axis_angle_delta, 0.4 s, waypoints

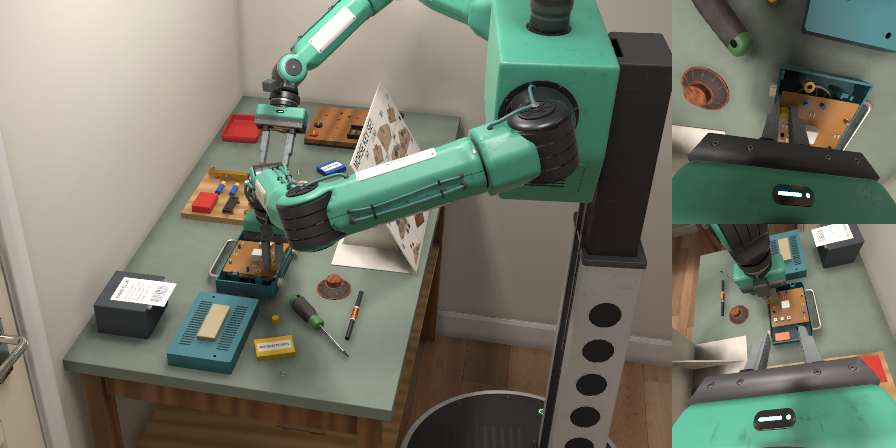R 597 -161 207, 8 70 -71, 99 -11 0, 42. L 577 17 53, 0 0 -100, 99 -11 0, 14. Base. Camera 278 1639 1245, 8 -83 -55, -100 -10 0

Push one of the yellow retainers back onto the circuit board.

right position: -0.1 0.0 0.0; rotation: -0.38 0.69 -0.62 0.5
left position: 0.0 -0.1 0.0; rotation: -0.54 -0.77 -0.33 0.2; gripper: 2.8
base: 0.0 0.0 0.0
